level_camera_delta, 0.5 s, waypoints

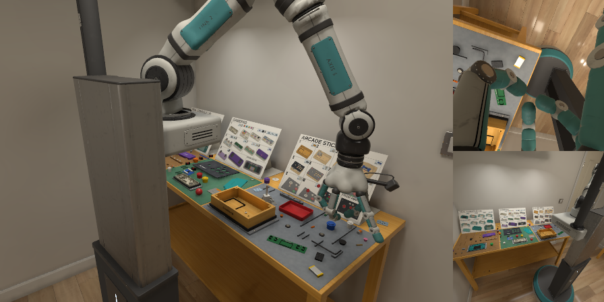R 304 388 625, -1 100 0, -100 -1 -6, 18, tips 0 -17 133, 110 -36 132, 10 14 132, -10 14 132, -110 -36 132. Base. Camera 1465, 0 31 95, 100 -1 0

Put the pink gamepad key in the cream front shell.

R614552621501432499501t500500500i503499496m500500500r500500500l497499496
